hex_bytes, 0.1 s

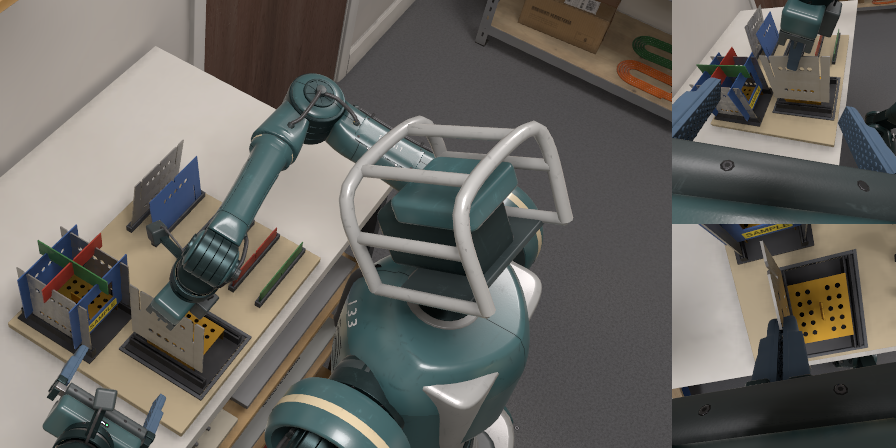R -96 1240 803, -30 94 18, 51 0 86, 2. L -139 1145 629, 15 38 91, 86 41 -31, 110. Base. Camera 1416, 10 78 62, 99 -13 0

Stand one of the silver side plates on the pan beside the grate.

7FD7FF80B7F67FF809FF9800800800800800800000800800800
